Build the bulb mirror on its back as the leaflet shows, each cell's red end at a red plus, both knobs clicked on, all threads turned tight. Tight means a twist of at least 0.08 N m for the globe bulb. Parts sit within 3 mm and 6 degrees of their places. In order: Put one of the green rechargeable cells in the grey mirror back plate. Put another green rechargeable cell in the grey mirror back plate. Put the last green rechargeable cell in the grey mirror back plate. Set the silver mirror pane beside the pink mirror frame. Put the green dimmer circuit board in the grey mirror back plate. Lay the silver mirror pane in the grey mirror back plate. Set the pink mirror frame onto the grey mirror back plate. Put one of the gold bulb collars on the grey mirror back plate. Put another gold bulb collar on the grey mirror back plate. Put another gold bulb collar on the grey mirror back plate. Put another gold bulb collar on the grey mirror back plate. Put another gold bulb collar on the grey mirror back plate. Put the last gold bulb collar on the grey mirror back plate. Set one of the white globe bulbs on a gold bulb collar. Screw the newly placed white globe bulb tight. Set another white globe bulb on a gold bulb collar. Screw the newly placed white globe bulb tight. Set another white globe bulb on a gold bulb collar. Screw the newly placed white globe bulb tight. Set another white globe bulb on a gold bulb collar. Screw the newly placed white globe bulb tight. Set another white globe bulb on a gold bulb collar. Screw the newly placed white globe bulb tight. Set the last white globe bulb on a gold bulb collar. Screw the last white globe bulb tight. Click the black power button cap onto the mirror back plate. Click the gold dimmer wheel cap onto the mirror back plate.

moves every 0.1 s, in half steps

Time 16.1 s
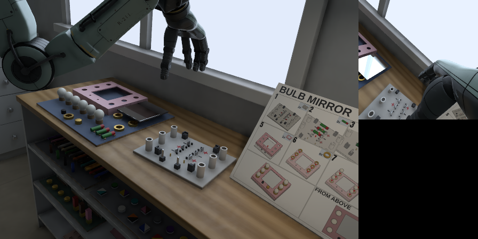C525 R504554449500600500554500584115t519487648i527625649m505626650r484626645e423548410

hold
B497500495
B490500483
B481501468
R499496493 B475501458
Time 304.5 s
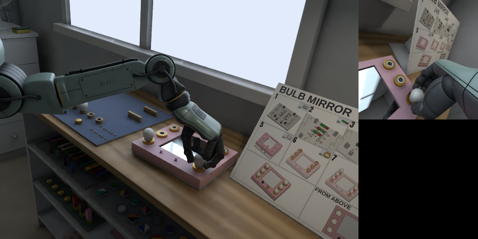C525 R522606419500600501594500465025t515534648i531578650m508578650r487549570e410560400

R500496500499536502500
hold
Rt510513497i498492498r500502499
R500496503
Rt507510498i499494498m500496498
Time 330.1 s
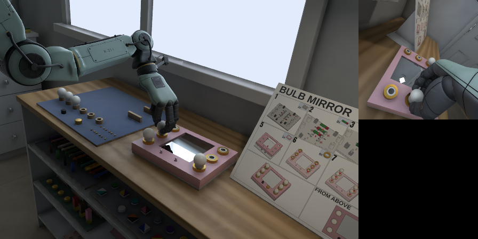C525 R495605462501600501554500416025t519532648i531576651m507576650r487551567e413550421

R500496503499578502500t503511498i499492498m500495498
R500498503499548502500t501504499i499497499m500498499
R500500503t500499500i500501500m500501500
hold
Rt500499500i500501500m500501500
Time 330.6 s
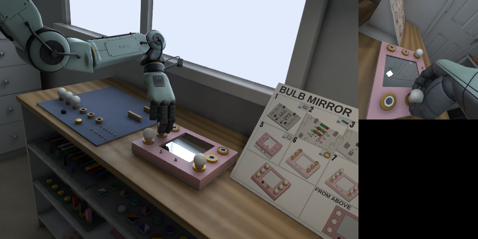C525 R495605462500600500528500404029t519530649i531578651m507578650r487551567e422543429

Ri500501500m500501500
Rt500497500i500503500m500503500
Rt500499500i500501500m500502500r500499502
Rt501497500i499504499m500505499r500499503
Rt501495500i499507499m500506500r500499506
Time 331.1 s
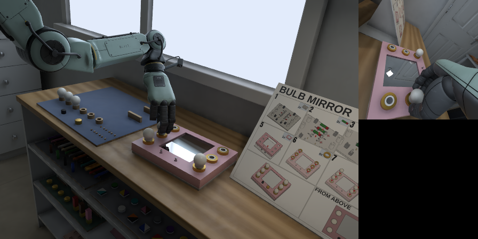C525 R495605462500600500528500404035t519528649i531582650m507582650r487550569e422543430

Rt501497500i500506499r500498507
Rt500499500i500503500m501502500r500498508
Rt500501500r500499506
hold
R500500500500476500500t500501500
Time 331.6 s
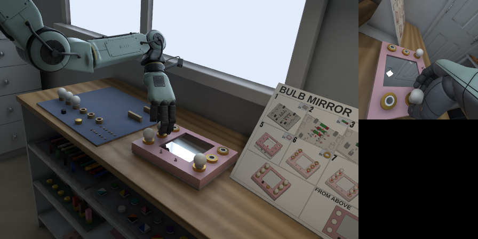C525 R496605462500600500531500405041t520526649i531586650m508586650r487548579e422543430

R500500500500440500500r500500501
R498500499500422500500
R497498497501418498500
R498500499501418498500
R501500498501422498500
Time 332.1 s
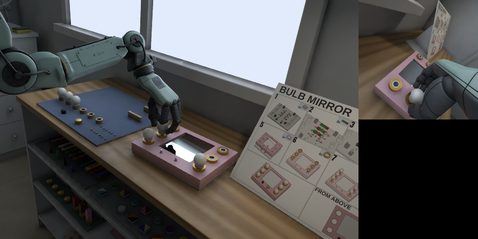C525 R495605462499600500587501451040t520526649i531586650m508586650r487548580e407553415

R500500500501426498500
R498500499501430498500
R498500499501434498500
R501500498501440498500
R501500498501442498500
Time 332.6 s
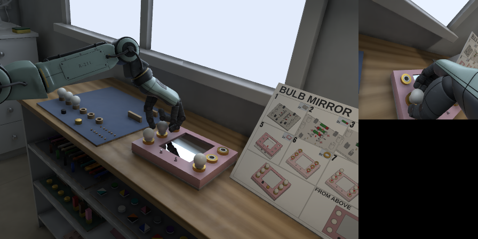C525 R495605462500600499599501513040t520526649i531586650m508586650r487548580e398557403

R500500500503442500500
R500500500503444500500
R501500498501446498500
R501500498501446498500
R501500498502444501500
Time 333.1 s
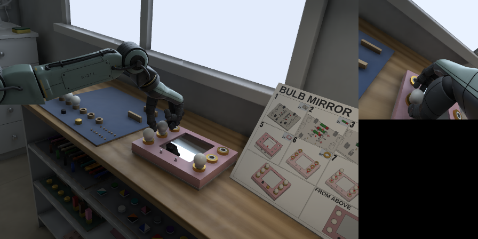C525 R495605462500600500578500563040t520526649i531586650m508586650r487548580e398557400

R501500498502444501500
R502500501502444501500
R500500500500442500500
R501498498500438500500
R501500498500436503500
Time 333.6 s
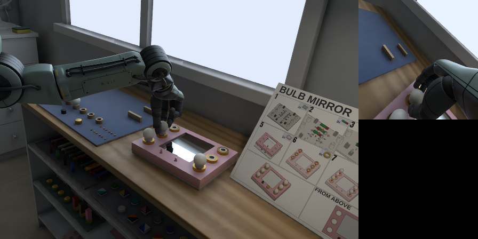C525 R495605462501600500531500595040t520526649i531586650m508586650r487548580e409555401

R500500500500430503500
R500500500499424502500
R500500500499422502500
R501500498499418502500
R501498498499416502500
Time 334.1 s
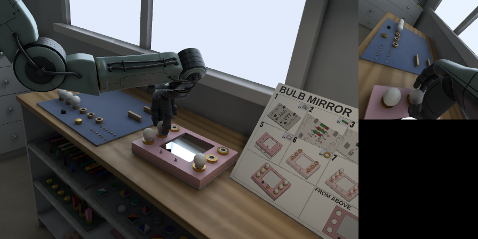C525 R495605462501600500457500590040t520526649i531586650m508586650r487548580e429547407

R500498500499416502500
R500498500499416502500
R499498502499416502500
R500498500497418500500
R500498500497424500500
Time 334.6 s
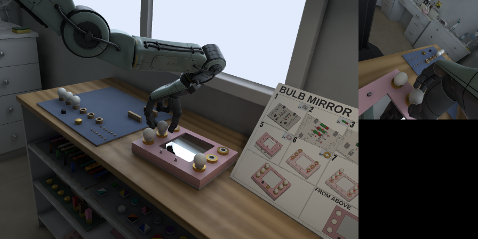C525 R496605462500600502405500532040t520526649i531586650m508586650r487548580e449530420

R499498502497452500500
hold
R498498499497498500500
Rt500501500i500497500m500498500
Rt500505500i500494500m500495500
